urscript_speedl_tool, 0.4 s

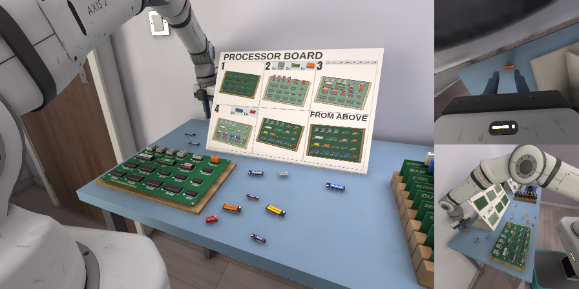R -34 285 826, 7 99 8, 75 0 -67, 33. Base. Camera 324, -3 44 90, 100 6 0

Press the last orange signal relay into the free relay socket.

speedl(in_tool([0.016, 0.013, 0.038, 0.01, 0.00, -0.11]), a=5)
rq_move(177)
set_base([0.000, 0.000, 0.000])
